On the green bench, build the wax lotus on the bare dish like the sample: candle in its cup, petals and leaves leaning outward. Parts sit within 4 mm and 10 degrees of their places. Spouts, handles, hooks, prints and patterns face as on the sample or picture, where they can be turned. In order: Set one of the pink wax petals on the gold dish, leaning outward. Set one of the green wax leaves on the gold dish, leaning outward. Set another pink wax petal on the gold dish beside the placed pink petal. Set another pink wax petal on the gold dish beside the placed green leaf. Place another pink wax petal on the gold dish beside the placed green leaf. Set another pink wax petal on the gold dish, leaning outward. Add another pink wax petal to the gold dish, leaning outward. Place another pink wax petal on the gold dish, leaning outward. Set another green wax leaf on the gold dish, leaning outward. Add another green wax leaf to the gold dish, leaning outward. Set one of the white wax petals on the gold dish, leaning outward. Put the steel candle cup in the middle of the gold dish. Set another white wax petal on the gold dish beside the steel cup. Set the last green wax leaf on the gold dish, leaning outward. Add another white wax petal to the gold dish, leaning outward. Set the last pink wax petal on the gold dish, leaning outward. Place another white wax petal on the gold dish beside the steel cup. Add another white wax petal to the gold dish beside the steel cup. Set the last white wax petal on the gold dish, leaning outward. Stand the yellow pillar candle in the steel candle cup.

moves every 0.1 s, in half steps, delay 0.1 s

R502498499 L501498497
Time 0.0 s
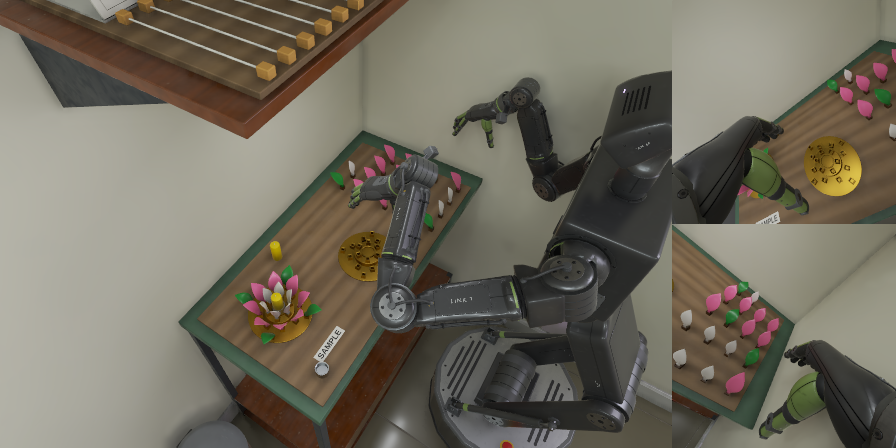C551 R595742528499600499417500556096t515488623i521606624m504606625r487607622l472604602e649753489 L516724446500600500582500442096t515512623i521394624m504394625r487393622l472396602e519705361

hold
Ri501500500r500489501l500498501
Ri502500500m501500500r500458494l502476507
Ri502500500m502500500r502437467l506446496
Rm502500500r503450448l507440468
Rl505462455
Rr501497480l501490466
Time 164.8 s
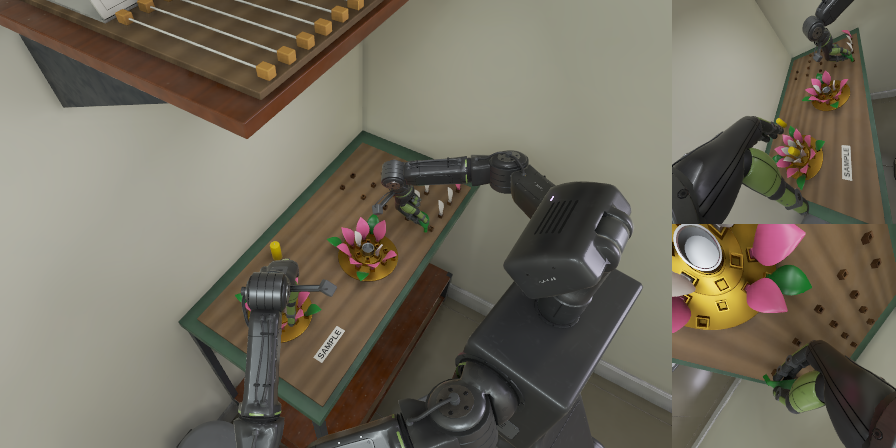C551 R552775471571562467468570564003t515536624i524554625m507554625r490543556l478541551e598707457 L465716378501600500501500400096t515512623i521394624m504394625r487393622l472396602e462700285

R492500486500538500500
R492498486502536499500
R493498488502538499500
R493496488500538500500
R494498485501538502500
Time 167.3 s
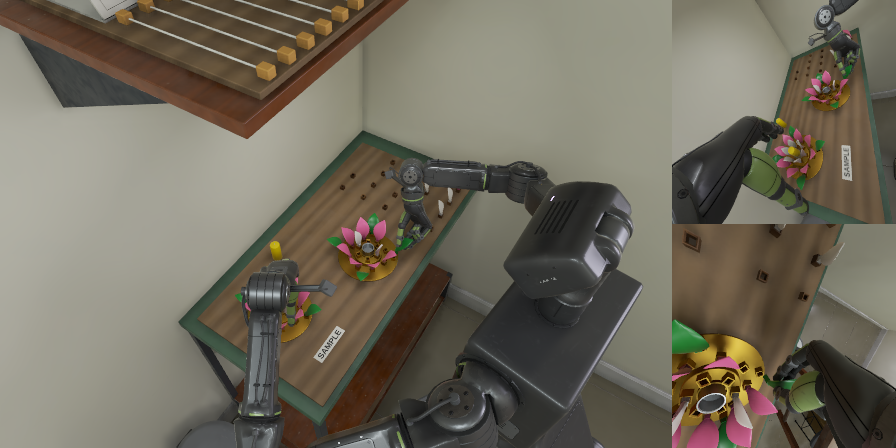C551 R535774450452562438573567511003t515536624i524554625m507554625r490543556l478541551e611716455 L465716378501600500501500400096t515512623i521394624m504394625r487393622l472396602e462700285

R499502488500536500500
R500504493500528500500
R501502494500518500500
hold
R502500499
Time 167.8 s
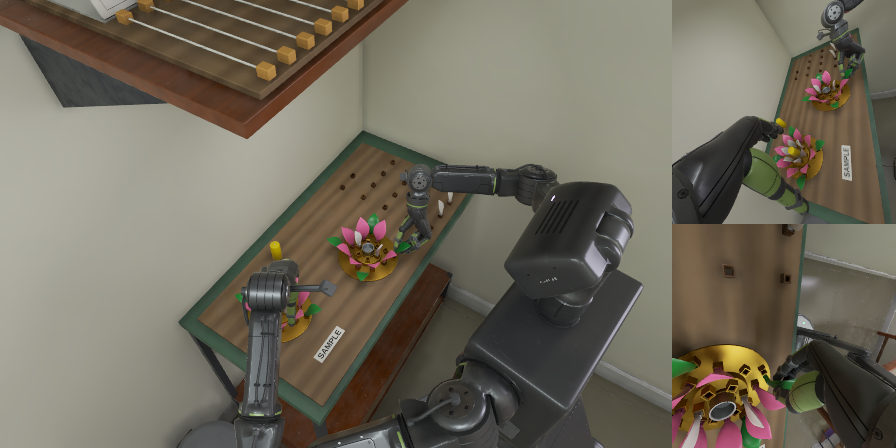C551 R534775448437563454574566489003t515536624i524554625m507554625r490543556l478541551e617718454 L465716378501600500501500400096t515512623i521394624m504394625r487393622l472396602e462700285

hold
R502498499
R502498499499502498500
R502500499499508496500
R500502500498512491500
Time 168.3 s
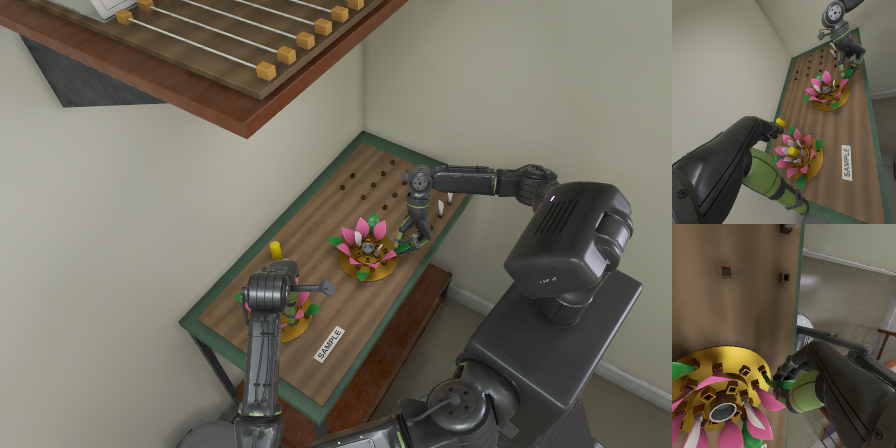C551 R534776448437563454574566489003t515536624i524554625m507554625r490543556l478541551e617718454 L465716378501600500501500400096t515512623i521394624m504394625r487393622l472396602e462700285

R500504500500510493500
R500504500
R502508499
R503510498
R502510499
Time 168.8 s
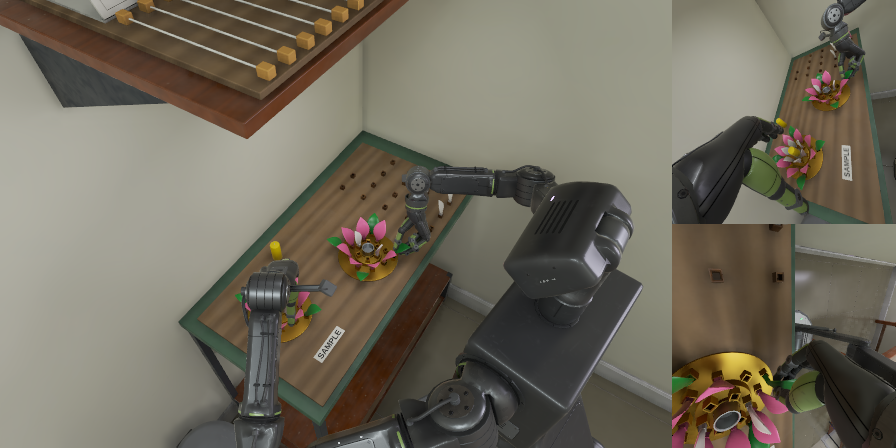C551 R533778448437566458576562483003t515536624i524554625m507554625r490543556l478541551e616719454 L465716378501600500501500400096t515512623i521394624m504394625r487393622l472396602e462700285

R502508499
R502508499
R502508499
R502506499
hold
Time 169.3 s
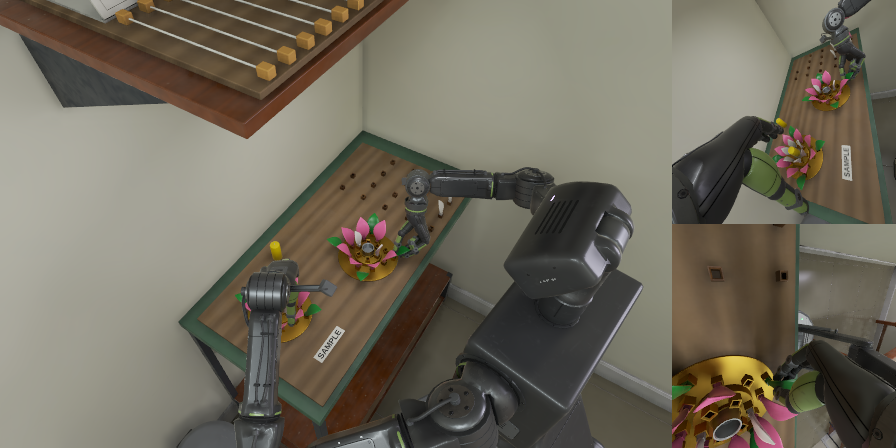C551 R533781448437566458576562483003t515536624i524554626m507554625r490543556l478541551e616720453 L465716378501600500501500400096t515512623i521394624m504394625r487393622l472396602e462700285

hold
R502498499t502509497i499496498m499496498
R503498498t500501500i500499500m500499500
R504496499t500498500i500502500m500502500
R506494498t500497500i500504500m500504500
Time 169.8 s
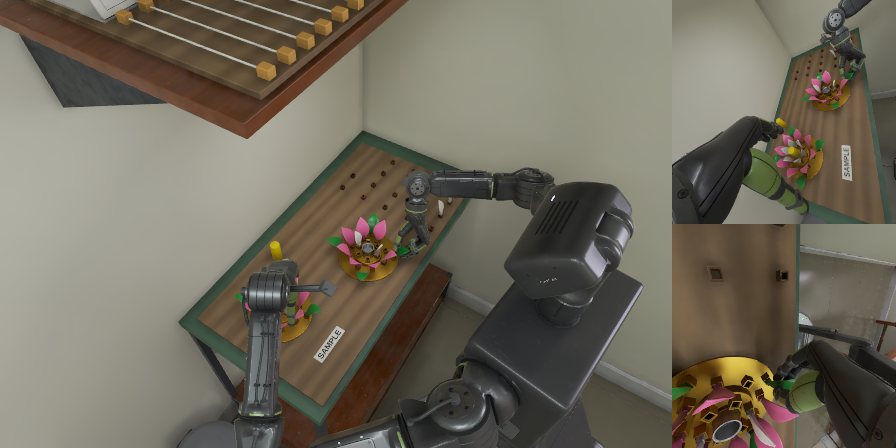C551 R534781448437566458576562483004t515535624i524554626m506555625r490543556l478541551e616720453 L465716378501600500501500400096t515512623i521394624m504394625r487393622l472396602e462700285

R509492496t500494500i501512501m500508500r500499501l500499501
R514490495t500494500i500509500m500507500r500499502l501498503
R522484496t500498500r500498506l501498505
R532482493r500499504l500500504
R538482491r500497504l500500503
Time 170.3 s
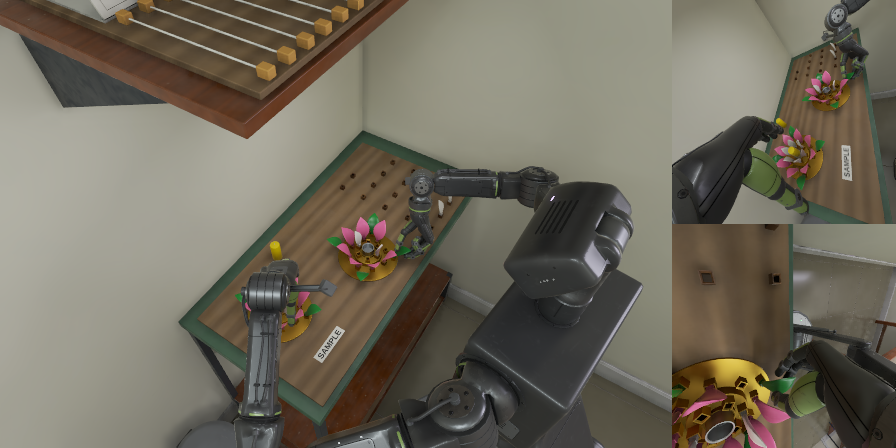C551 R537779447437566458576562483020t515529624i524564626m506563625r490542559l479539554e619719453 L465716378501600500501500400096t515512623i521394624m504394625r487393622l472396602e462700285

R538482491500498500500r500498503
R524476499502492499500r500499503l500500502e515480506
R509466508503486498500
R502456516504476495500r500500502l500500502
R501454524505468494500m500501500r500501502l501500501
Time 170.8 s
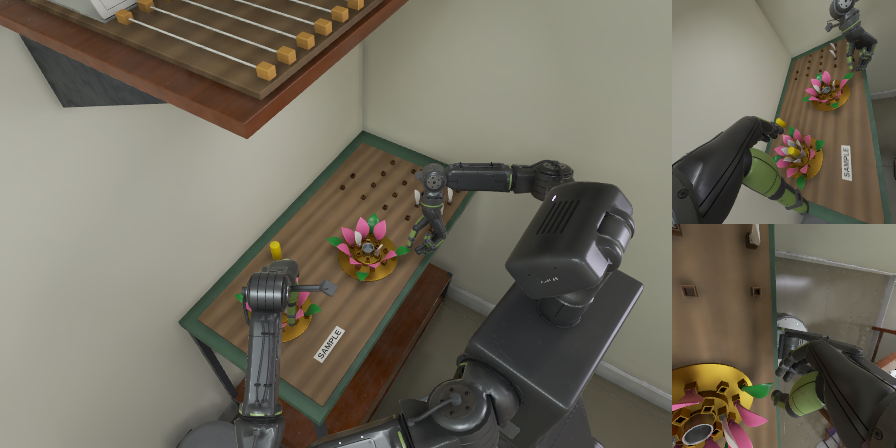C551 R544773447440567456578562488019t515530624i524564625m506564625r490539564l478540558e626714455 L466716378500600500501500400096t515512623i521394624m504394625r487393622l472396602e462700285

R504468532508464494500
R506486538509464496500l501499501
R507494540509464496500
R507496540509464496500
R505498539510464497500
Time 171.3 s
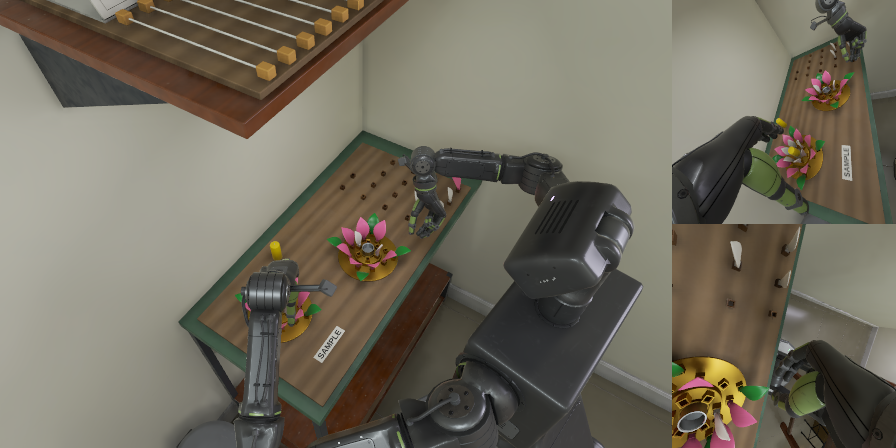C551 R546766456460573444579558519020t515530624i524564625m507565625r490540566l479539560e618711457 L465716378501600500501500400096t515512623i521394624m504394625r487393622l472396602e462700285

R505498539510464497500
R506498538509464498500
R506496538510464500500
R508496537512464499500
R508498537512464499500
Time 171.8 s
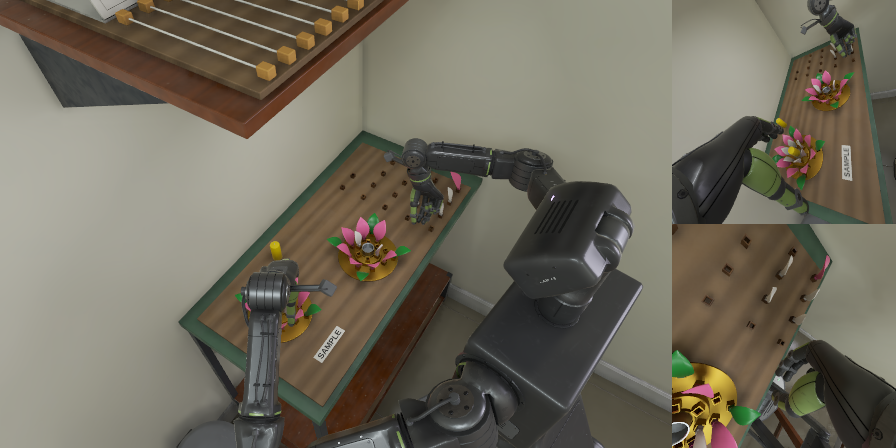C551 R548767467481578440567554550020t515530624i524564625m507565625r490540566l479539560e612708458 L465716378501600500501500400096t515512623i521394624m504394625r487393622l472396602e462700285

R506498538511464502500
R506496538510464503500
R508496537510464503500
R509498538510464503500
R509498538510464503500
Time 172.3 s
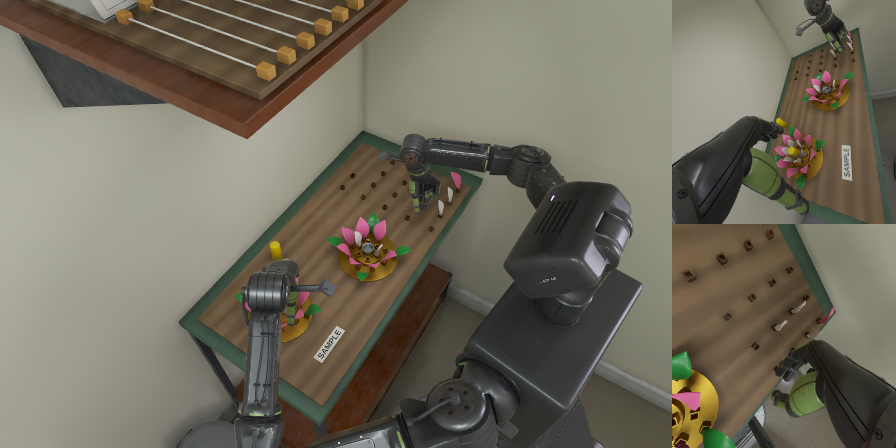C551 R550767478500584445544549575020t515530624i524564625m507565625r490540566l479539560e610705459 L465716378501600500501500400096t515512623i521394624m504394625r487393622l472396602e462700285

R508496537511464504500
R507496535509464506500
R508498537509464506500e514488502
R508498537509464506500
R508496537508464507500
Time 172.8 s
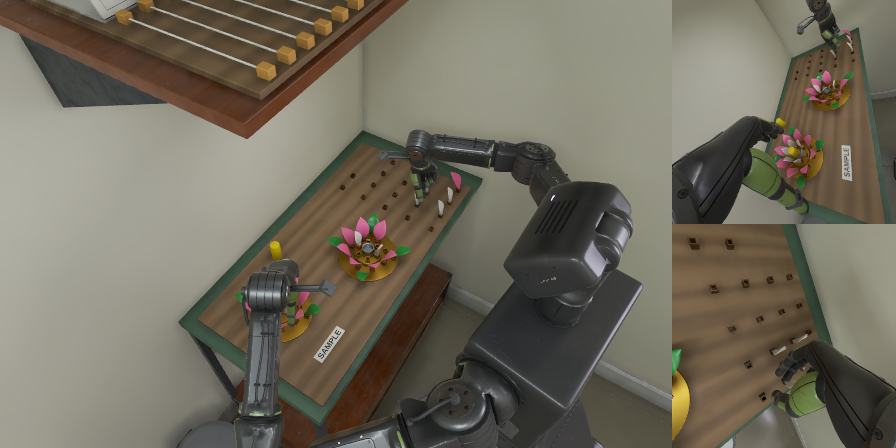C551 R552767490514588455513543589020t515530624i524564625m507565625r490540566l479539560e613703459 L465716378501600500501500400096t515512623i521394624m504394625r487393622l472396602e462700285

R509498536506464508500
R509498536506464508500
R509498536507464510500
R511496537507464510500
R509496536506464508500
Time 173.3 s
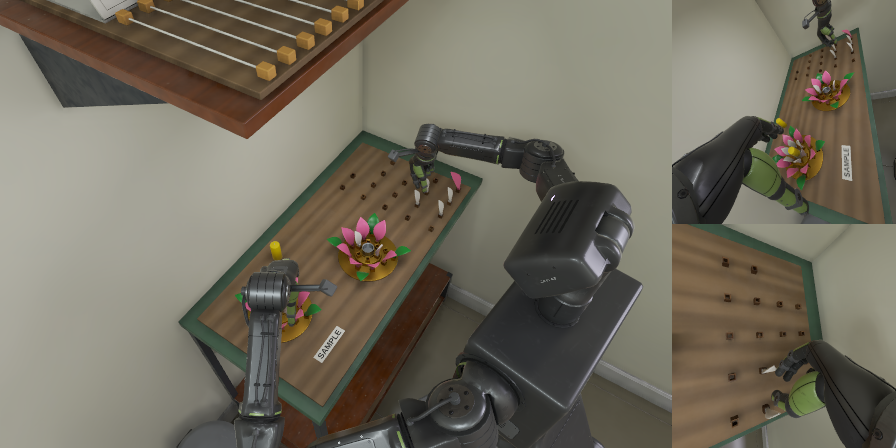C551 R554767501521592467478537590020t515530624i524564625m507565625r490540566l479539560e618702459 L465716378501600500501500400096t515512623i521394624m504394625r487393622l472396602e462700285

R509496536504464509500
R509498536503464510500
R509498536503464510500
R510498533503464510500
R510500530503464510500
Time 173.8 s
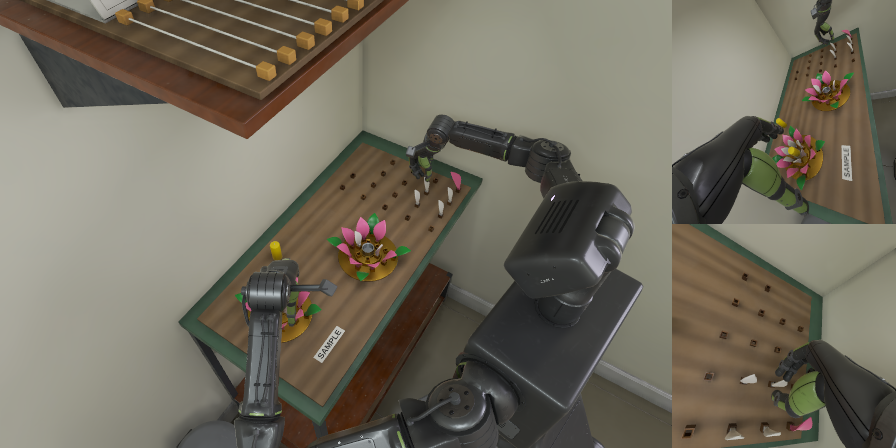C551 R556767512521595478445530578020t515530624i524564625m507565625r490540566l479539560e621702459 L466716378501600500501500400096t515512623i521394624m504394625r487393622l472396602e462700285

R507510522502464509500
R504518515502466509500
R502520506500474507500
R504514502501482504500
R502506499
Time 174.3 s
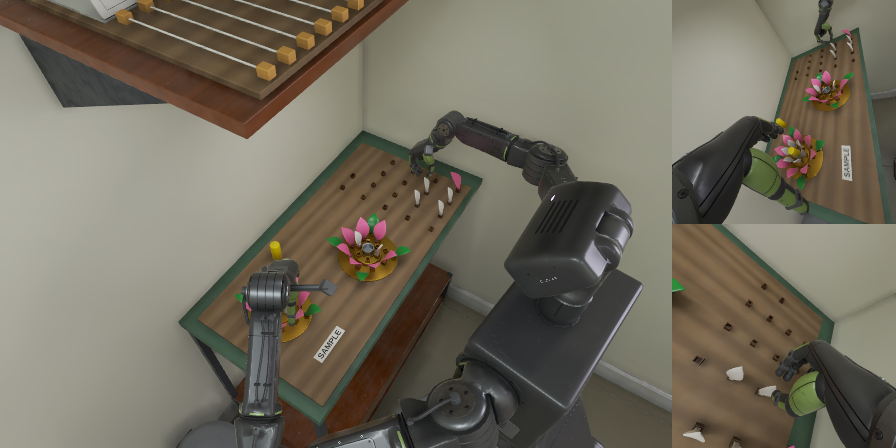C551 R558771519518597486422523558020t515530624i524564625m507565625r490540566l479539560e620705459 L466716378500600500501500400096t515512623i521394624m504394625r487393622l472396602e462700285

R502500496501498502500
hold
hold
hold
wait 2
R499498496
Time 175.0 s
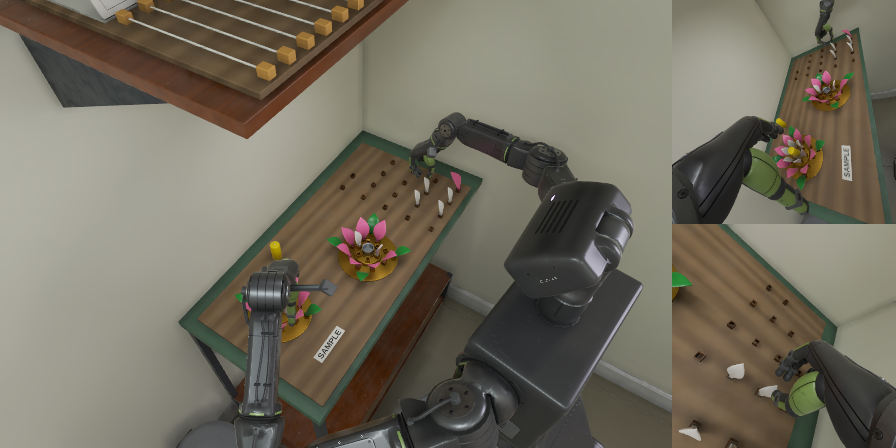C551 R558772519517598487419521555020t515530624i524564625m507565625r490540566l479539560e620706458 L466716378500600500501500400096t515512623i521394624m504394625r487393622l472396602e462700285

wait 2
R500496497
hold
R504504495
R508516491502498499500
R512526489
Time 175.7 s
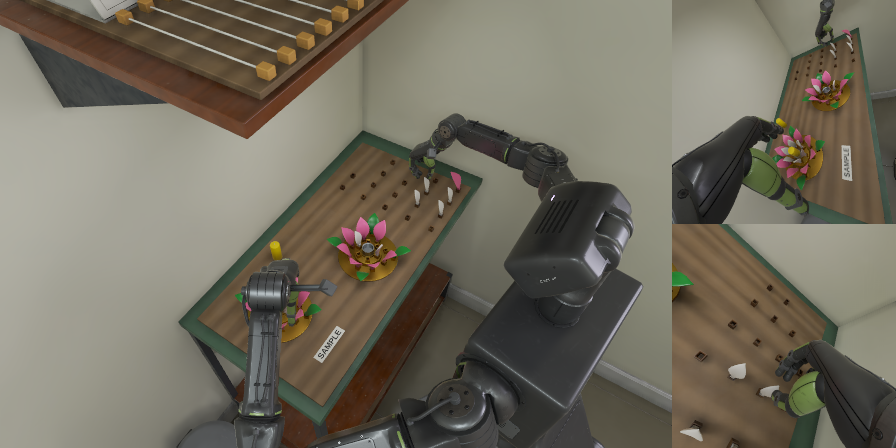C551 R558773518517598487419521555020t515530624i524564625m507565625r490540566l479539560e620706458 L466716378501600500501500400096t515512623i521394624m504394625r487393622l472396602e462700285

R513528490500500497500e503504498
R510524493t500505500i500495500m500495500
R505518494
R504512495i500494500m500495500
Rt500504500i500494500m500495500
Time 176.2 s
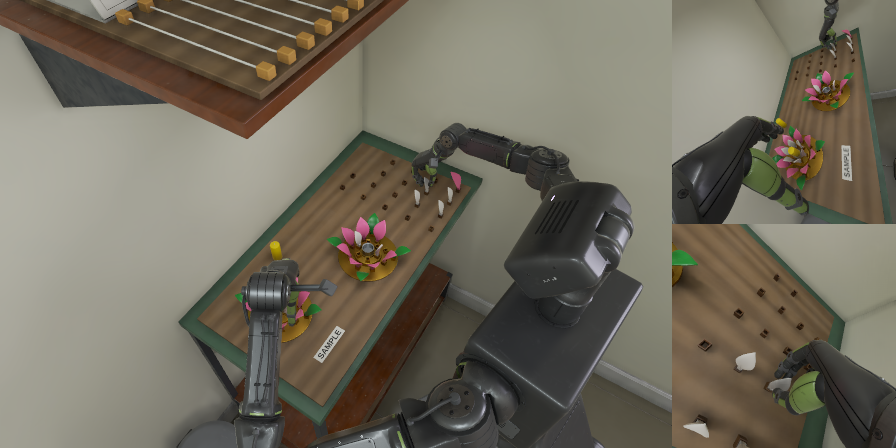C551 R561780516519597488419522554011t515534624i524560626m507560625r490540566l479539560e622708458 L466716378500600500501500400096t515512623i521394624m504394625r487393622l472396602e462700285

R502498496t500504500i500494500m500495500
Rt500504500i500494500m500495500
Rt500502500i499495500m500495500
Rt500503499i499498499m500499499
Rt501509497i498496498m499498498r500500498l500501498
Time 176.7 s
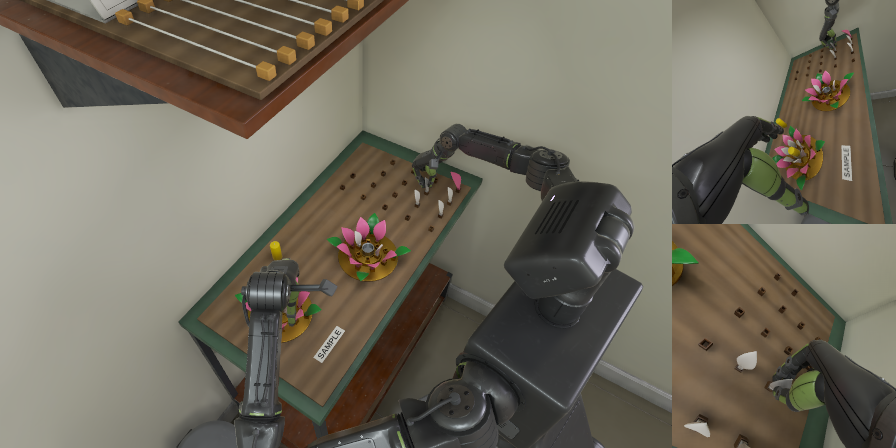C551 R561780516519597488419522554003t515536625i524553626m507554626r490540566l479539560e622708458 L466716378500600500501500400096t515512623i521394624m504394625r487393622l472396602e462700285

R500496497t502515495i498494497m499496497r500500497l500500497
R500494497t502515495m499494497r500500497l501500497
R502488499i499492497m500493497r500500497l501500497
R500484497r500500497
R500480497i498492497r500500497l500500498
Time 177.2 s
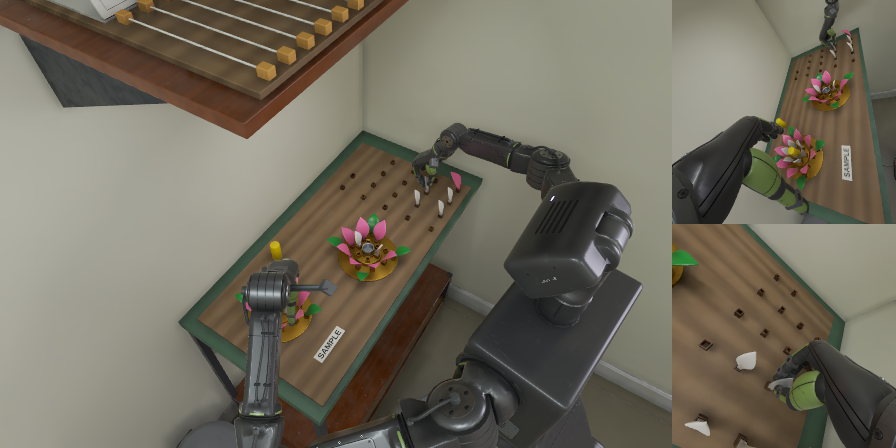C551 R561779516519597487419522554001t515538624i524554626m506555625r490540562l479539556e622708458 L466716378501600500501500400096t515512623i521394624m504394625r487393622l472396602e462700285

R500476497r500500497l500500498
R499470496501496502500
R496464491500490500500r500501497l500501498
R488454481500482500500
R481438472500472500500
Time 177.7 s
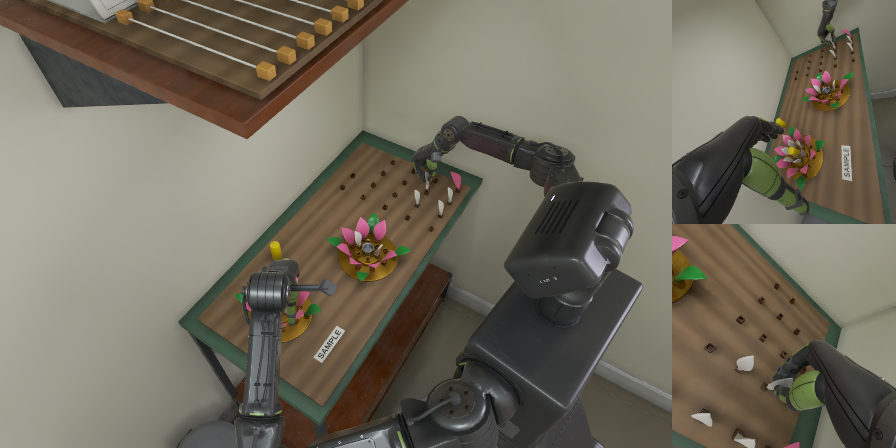C551 R560772515519598489416522550001t515538624i524554626m507555625r490541558l479540553e624705458 L466716378500600500501500400096t515512623i521394624m504394625r487393622l472396602e462700285

R475432461500466500500m499494497r499501499l500501499
R468438451500464500500
R465454447498464501500
R465478447498464501500r500501499l500501499
R463492445500464500500
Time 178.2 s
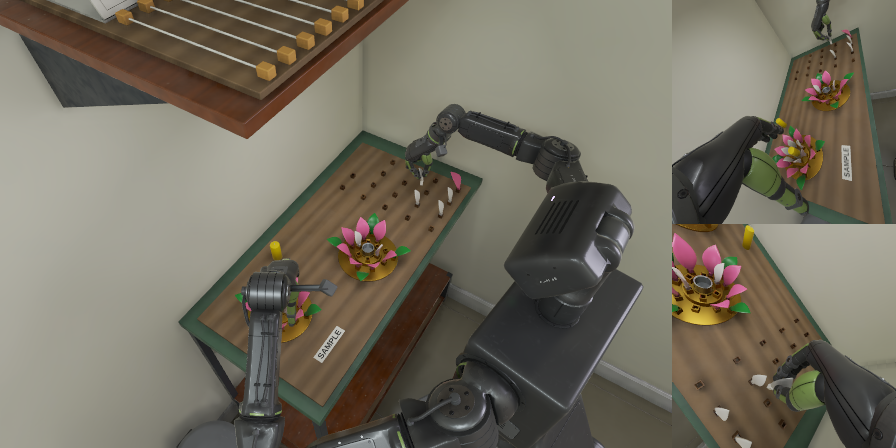C551 R552757504521598495404521520001t515538624i524554626m506555625r490542557l478541552e626701459 L466716378500600500501500400096t515512623i521394624m504394625r487393622l472396602e462700285

R463498445500464500500e480502503
R465498447500464500500e480498503
R465496447498464501500
R465498447498464501500
R466498445500464500500
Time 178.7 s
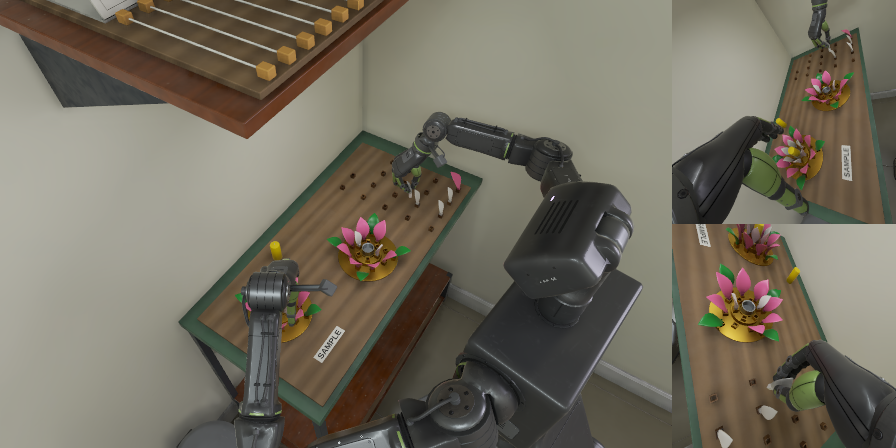C551 R542757489520598503403520486001t515538624i524554626m506555625r490542556l478542551e621701459 L466716378501600500501500400096t515512623i521394624m504394625r487393622l472396602e462700285

R466498445500464500500
R466498448498464501500
R465498447498464501500
R465498447500464500500
R466498448500464500500
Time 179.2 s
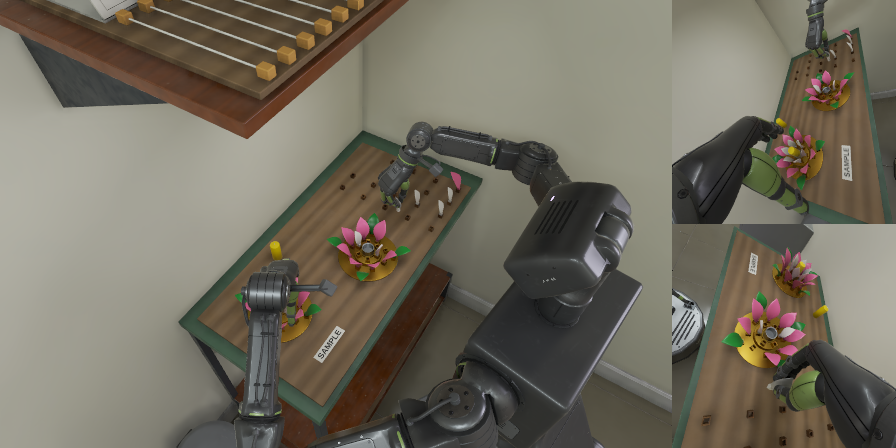C551 R532757475517598509414520453001t515538624i524554626m506555625r490542556l478542551e614704459 L465716378501600500501500400096t515512623i521394624m504394625r487393622l472396602e462700285

R467498447500464500500
R467496447500464500500
R467496447500464500500e454498495
R466498448498464501500e452498493
R466498448498466501500
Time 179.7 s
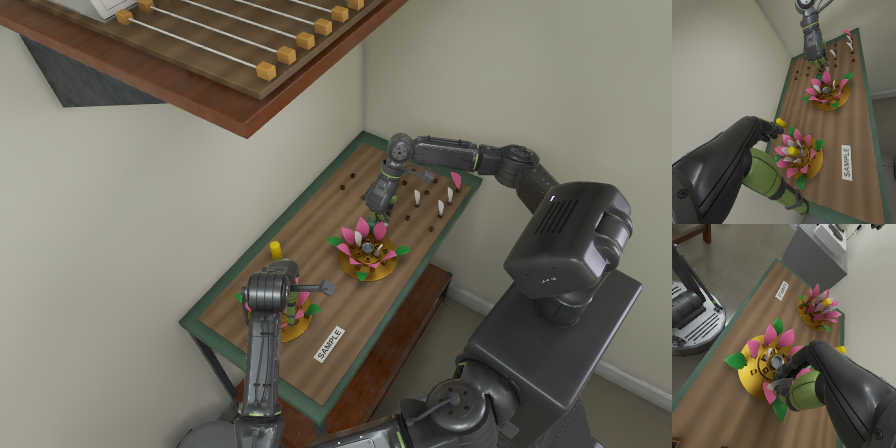C551 R522757461513598515435519426001t515538624i524554626m506555625r490542556l478542551e603705458 L465716378501600500501500400096t515512623i521394624m504394625r487393622l472396602e462700285

R467500447500466500500
R467498447500464500500t501513495r500501500
R468506451500464500500
R472520456500464500500
R482534466500464500500
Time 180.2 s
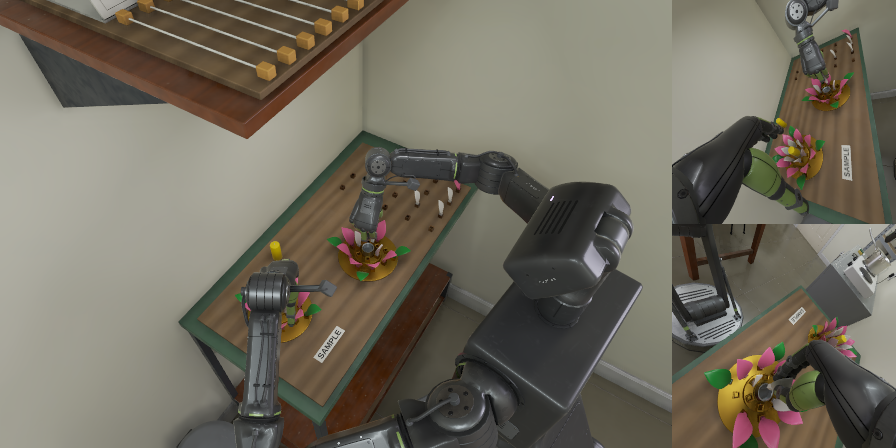C551 R512759447507598517464519409001t515538624i524554626m506555625r490543556l478542551e589706455 L465716377501600500501500400096t515512623i521394624m504394625r487393622l472396602e462700285

R488546477500464500500
R495546486500470500500
R501532494500478500500
R503516498500486500500
hold
